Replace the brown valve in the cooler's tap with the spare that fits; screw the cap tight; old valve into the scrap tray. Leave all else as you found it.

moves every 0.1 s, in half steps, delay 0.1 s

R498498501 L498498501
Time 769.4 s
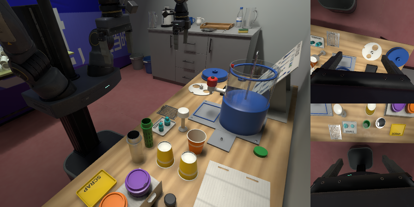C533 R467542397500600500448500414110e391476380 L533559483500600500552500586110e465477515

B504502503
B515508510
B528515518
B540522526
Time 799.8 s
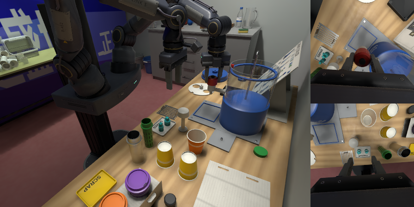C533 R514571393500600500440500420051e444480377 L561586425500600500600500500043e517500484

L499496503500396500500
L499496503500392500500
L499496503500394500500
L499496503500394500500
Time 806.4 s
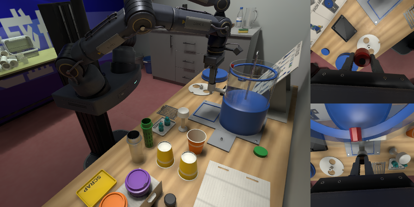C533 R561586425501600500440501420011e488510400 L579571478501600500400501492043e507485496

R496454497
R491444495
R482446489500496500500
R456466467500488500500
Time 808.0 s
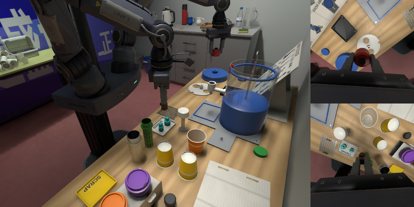C533 R501580377501600500490500401011e436481370 L579571478501600500400501492043e507485495

R399510421500474500500
R401508425498474501500
R400508423498474501500
R400508423500474500500
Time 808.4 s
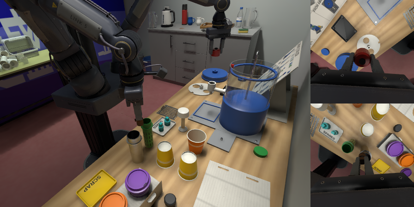C533 R479582359501600500509500400011e418477372 L579571478501600500400501492043e507485495

R400510423500474500500
R400512423498474501500
R404518426498472501500
R413540432498468501500
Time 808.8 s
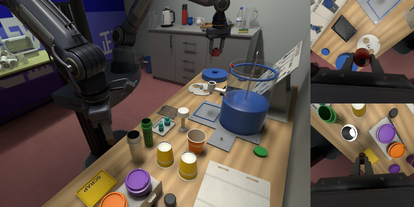C533 R457585342501600500528500404011e409475376 L579571478501600500400501492043e507485495

R428564445498466501500
R452586463498464501500
R470598479500464500500e497556428
R484598490500468500500
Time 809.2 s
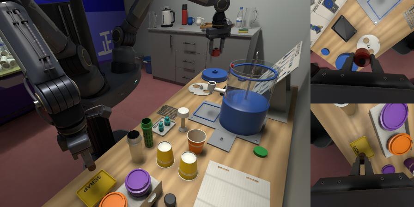C533 R444601331501600501552500415011e407480368 L579571478501600500400501492043e507485495

R491592495497472499500
R497572499497478499500
R498548501500484500500
R498522501
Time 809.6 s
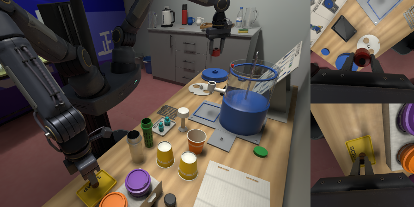C533 R442619330501600501567500426011e408492354 L579571477501600500400501492043e507485495

hold
R499498503
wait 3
R499496503
R500496504
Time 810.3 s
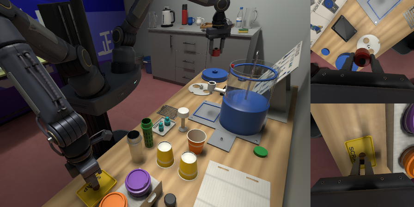C533 R442621330501600501569500427011e409495352 L579571478501600500400501492043e507485495

hold
hold
hold
R500502500
R498506501
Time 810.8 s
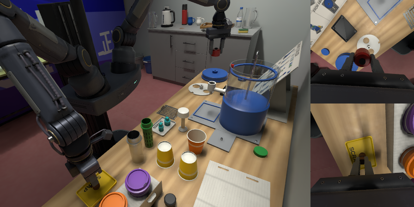C533 R442621330501600501569500427011e409495353 L579571477501600500400501492043e507485495

R499508503
R499508503
R499510503
R499498503
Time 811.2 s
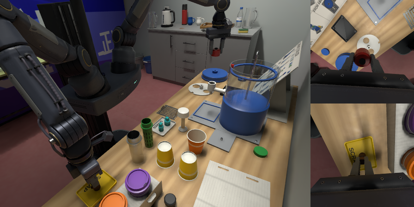C533 R442623330501600501569500427011e410496352 L579571478501600500400501492043e507485495

R498498501
hold
hold
hold
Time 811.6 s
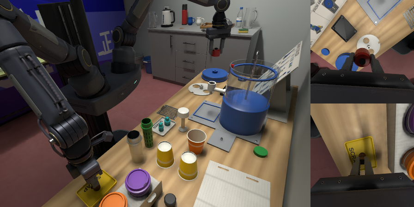C533 R442623330501600501569500427011e410496352 L579571477501600500400501492043e507485495

hold
R501498502500500500525
hold
hold
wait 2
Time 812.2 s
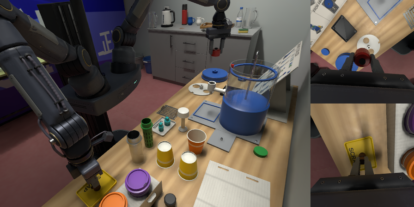C533 R443623330501600501569500427013e410496352 L579571477501600500400501492043e507485495

hold
R498498501499500498506
R498482501
R499460503498500501500
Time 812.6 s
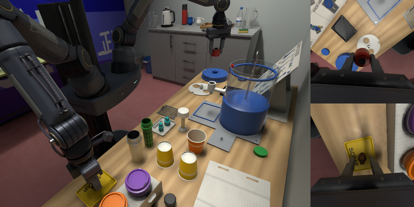C533 R443623330501600501569500427042e410496352 L579571477501600500400501492043e507485495

R499434503
R499412503
R502400508
R509400515
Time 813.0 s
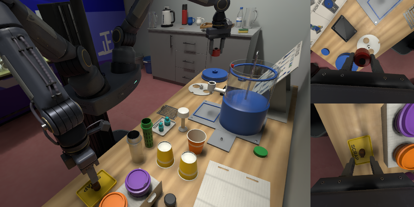C533 R442609330501600500569499427042e407487360 L579571477501600500400501492043e507485495

R528414536500494500500
R548440561500488500500
R566466580501486502500
R575488589500486500500
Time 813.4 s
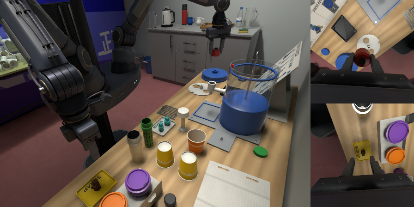C533 R449592338501600500572499430042e406477373 L579571478501600500400501492043e507485495

R578498592500486500500
R577500594500484500500
R576500592500486500500
R576500592500486500500e546520470
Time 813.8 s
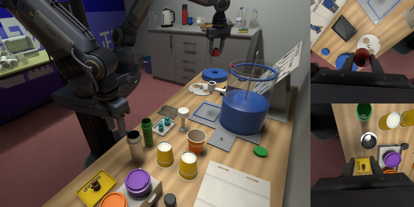C533 R465590357500600499579500439042e411477373 L579571478501600500400501492043e507485495

R576500592502486499500
R579500593502488499500
R577500590500488500500
R576504592499488498500
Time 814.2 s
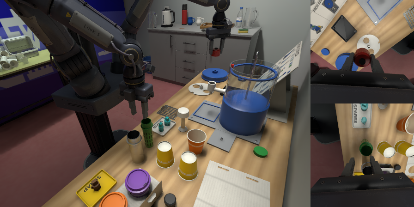C533 R483590378500600499585500447042e424481367 L579571478501600500400501492043e507485495

R566528580501490497500
R552556564502492499500
R531578538502494499500
R512584516
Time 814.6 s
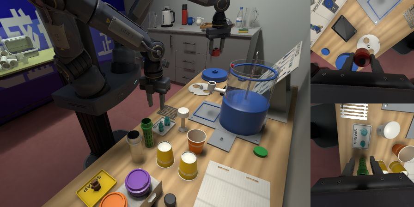C533 R497597395500600499589500454042e444489366 L579571478501600500400501492043e507485496

R502570504
R498550501
R497528499e518522492
hold
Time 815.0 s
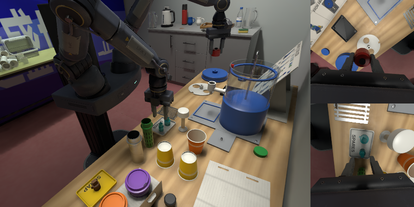C533 R499612397500600500589500455042e455497364 L579571478501600500400501492043e507485496

R498500501
hold
R498500501500500500484
R500512500500502500500
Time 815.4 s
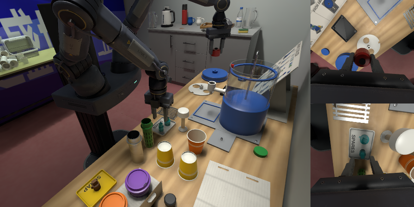C533 R499614397500600500589500455042e456498364 L579571478501600500400501492043e507485495

R502532499500506500500
R500540500500506500500
R498538501
R497524499
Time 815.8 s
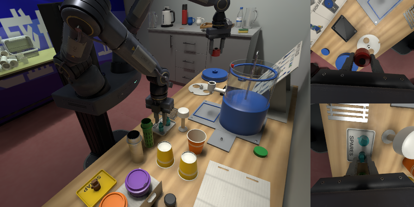C533 R499621397500600500588500452026e460502364 L579571478501600500400501492043e507485495

hold
hold
R498498501500500500474
hold
hold
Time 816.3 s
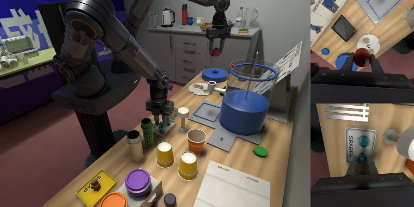C533 R499623397500600500588500452026e462504364 L579571478501600500400501492043e507485495

hold
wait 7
R500500500
hold
hold
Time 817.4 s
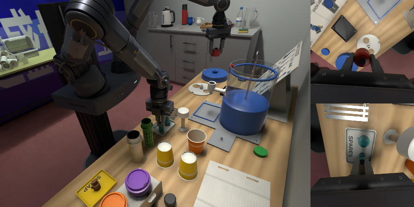C533 R499623397500600500588500452011e462504364 L579571478501600500400501492043e507485495

R498476501
R498448501
R501420502
R504402505
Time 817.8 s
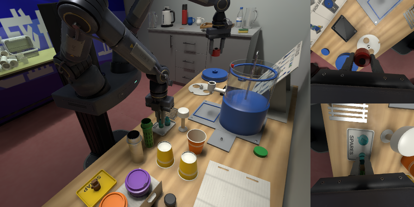C533 R499615397500600500588500452011e459500364 L579571478501600500400501492043e507485495

R510394507500500500500e444454508
R515392508500502500500e452460511
R531400514500514500500e475470518
R549416525500530500500
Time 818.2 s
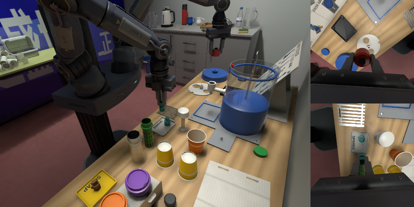C533 R502592398501600500587499451011e447490366 L579571478501600500400501492043e507485495

R569436534500556500500
R585450540500578500500
R595466544502586499500
R602474549502588499500
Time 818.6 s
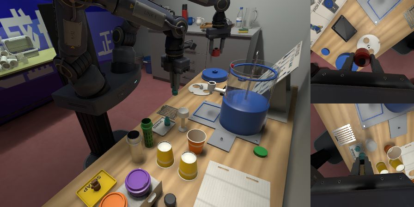C533 R519579406500600500556500417011e453487373 L579571478501600500400501492043e507485495

R605478550500588500500
R604478548499588498500
R603476547499588498500e576540568
R601478546499586498500e575550571
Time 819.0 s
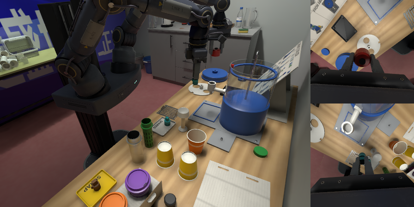C533 R542574417500600500492500400011e470492387 L579571478501600500400501492043e507485495

R584492538499572498500
R562506529501556497500
R536522516501536497500
R519530509499522498500
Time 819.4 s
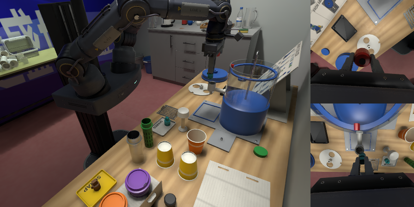C533 R559574424500600500445500416011e483502401 L579571478501600500400501492043e507485496

R507520501499510498500
hold
hold
R497498499
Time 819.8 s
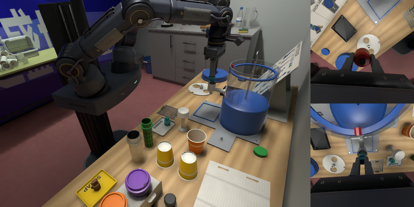C533 R560578425500600500440500420011e486505403 L579571478501600500400501492043e507485496

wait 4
R497498499
hold
hold
R497502499
R497506499
R497510499
R497510499
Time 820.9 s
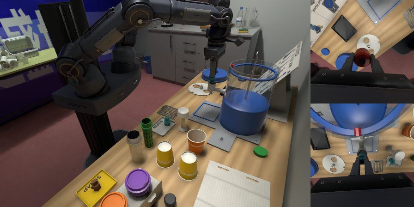C533 R561579425500600500440500420011e486506403 L579571478501600500400501492043e507485496

R497510499
R497510499
R497510499
R499510498
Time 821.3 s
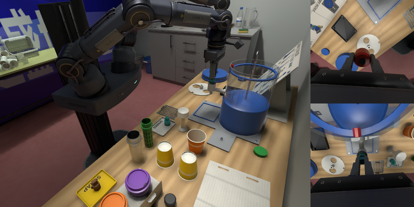C533 R561581425500600500440500420011e486506403 L579571478501600500400501492043e507485496

R499508498
R497508499
R498510501
R498510501
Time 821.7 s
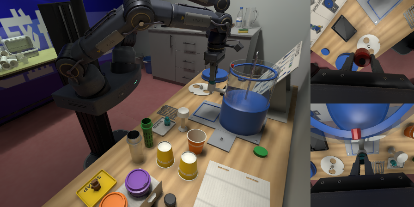C533 R561583425500600500440500420011e487507402 L579571478501600500400501492043e507485496

R497510499
R497510499
R497510499
R497506499
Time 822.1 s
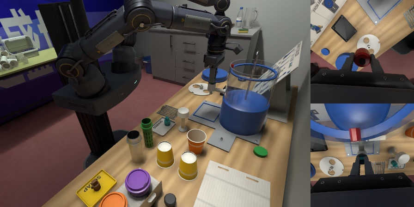C533 R561586425500600500440500420011e487508402 L579571478501600500400501492043e507485496

R497504499
hold
hold
R497498499
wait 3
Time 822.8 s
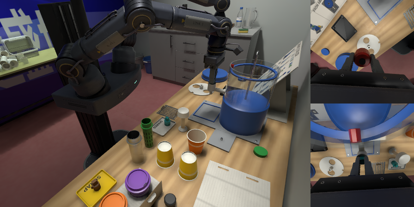C533 R561586425500600500440500420011e488509402 L579571478501600500400501492043e507485496

R497498499500500500525
hold
hold
hold
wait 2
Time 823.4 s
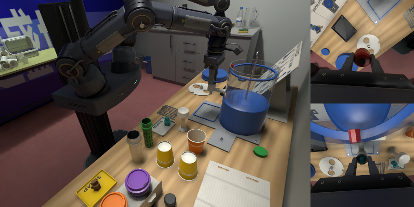C533 R561586425500600500440500420036e488509402 L579571478501600500400501492043e507485496

R498492501500500500514
R498474501
R492456497 L495498494
R476448487 L489498476
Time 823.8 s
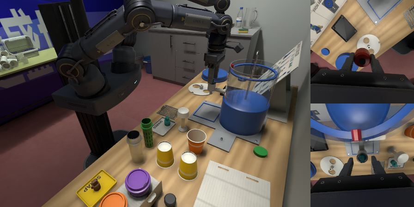C533 R561583425500600500440500420050e487508403 L579571478501600500400501492043e507485496

R456454472 L481500454
R432470454 L475502432
R415484440 L469502415
R406490436 L466502408
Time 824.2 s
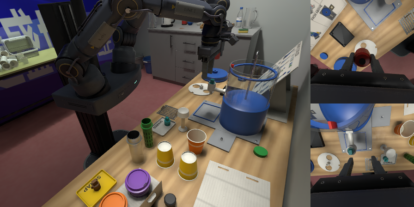C533 R550575417500600500440500420050e479498397 L575572466501600500400501492043e505485491

R404492437 L465502406
R405492438 L465502406
R407492438e422464455 L466502408
R410490440 L468502407
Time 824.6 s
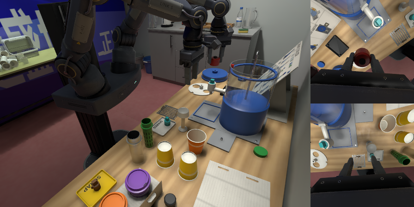C533 R530574403501600500440500420050e462486386 L568573446501600500400501492043e502486482

R421492449 L468504411
R440494462 L470510421
R462496476 L478516439
R482498491 L488524466
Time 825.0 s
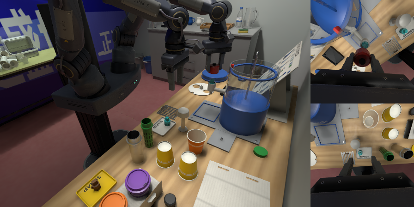C533 R515572393501600500440500420050e446480380 L562574427501600500400501492043e500490471

R495498498 L494524487
R499498503500500500500 L498514501
hold
L499498503
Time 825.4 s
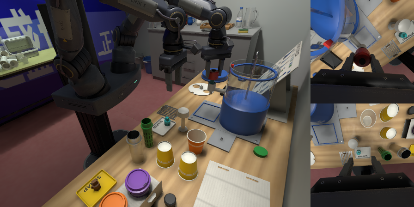C533 R514572392500600500440500420050e444479379 L561579424501600500400501492043e500493468

hold
hold
hold
R500498504 L500498504
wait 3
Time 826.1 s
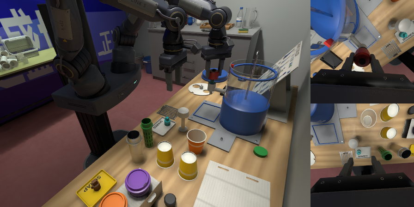C533 R514572392500600500440500420050e444479379 L561579425501600500400501492043e500493468

L497508504
L497520504
L497524504
L497522504
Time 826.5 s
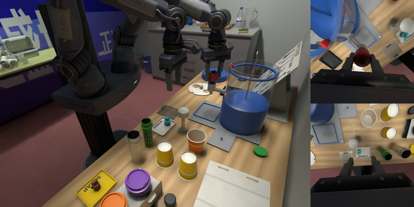C533 R514572392500600500440500420050e444479379 L561581425501600500400501492043e501493468

L498516501
L500512500
L498510501
L498510501
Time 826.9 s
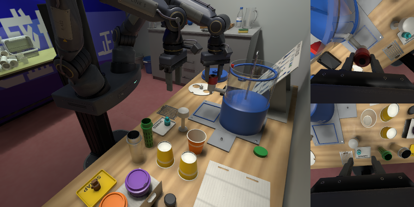C533 R514572392500600500440500420050e444479379 L561585425501600500400501492043e502495467

hold
hold
L497502504498500496500
L495498504497500493500
